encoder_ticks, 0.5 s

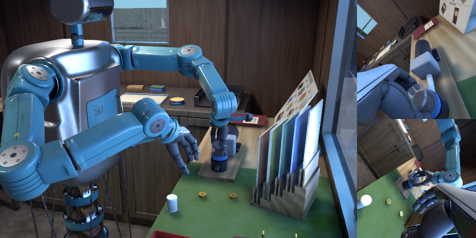R joints 56 56 -46 114 -87 60 129, 468 -170 184, 34 14 -93, 0 99 15, 50, tips 15 15 124, 21 79 125, 4 80 125. L joints 98 7 -113 68 96 -106 172, 494 145 99, 0 0 -100, 40 -92 0, 50, tips 13 -14 124, 20 -80 125, 3 -78 126. Torso joints 339. Base. Camera 692 -979 602, -28 90 -33, 96 29 -2
2685,2688,1523,3340,1058,2733,3519,50,15,15,124,21,79,125,4,80,125,3159,2127,759,2817,3135,839,4004,50,13,-14,124,20,-80,125,3,-78,126,339,0,0,2048

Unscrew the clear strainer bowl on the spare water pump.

2686,2688,1524,3341,1060,2734,3520,50,15,14,124,21,80,125,4,80,125,3240,2064,585,2763,3332,930,4011,69,15,-5,124,20,-91,125,4,-90,125,337,0,0,2048
